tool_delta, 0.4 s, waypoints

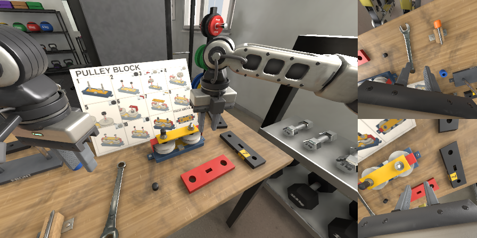R 89 257 316, 1 100 0, 98 -1 18, 31. L -206 237 168, 0 100 1, -99 0 15, 32. Base. Head 0 36. Camera 379, 0 58 81, 100 0 0

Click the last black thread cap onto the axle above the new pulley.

R424361514500500500500 L502503500500500500500 B500500500 E500500
